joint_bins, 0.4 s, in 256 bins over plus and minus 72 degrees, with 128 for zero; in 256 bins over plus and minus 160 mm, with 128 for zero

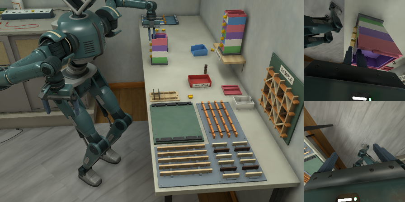R joints 108 90 -86 104 -85 111 -101, 343 -488 246, 0 0 -100, -90 -43 -1, 110. L joints 84 128 -81 127 113 -81 119, 211 450 172, 18 -29 -94, 85 53 0, 14. Torso joints 364. Base. Camera 1127 -1093 960, -42 69 -59, 86 51 -1

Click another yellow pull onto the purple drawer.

128 128 128 128 128 128 128 255 128 128 133 127 131 124 129 33 128 128 128 128
